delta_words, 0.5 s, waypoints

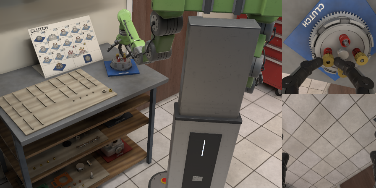R 633 890 1520, 0 100 0, -100 0 6, 126, tips 18 -74 147, 18 74 147, -18 74 147, -18 -74 147. L -82 872 1733, -3 100 1, -85 -3 53, 126, tips 18 103 128, 18 -104 128, -18 -16 147, -18 15 149. Base. Camera 976, 2 55 83, 100 -3 0

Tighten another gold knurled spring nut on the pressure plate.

R right 0 tipaway 0 L left 5 down 1 away 6 tipnear 1 cw 27 tipright 1t500500501i500499498m500506498r500495498 B500500500
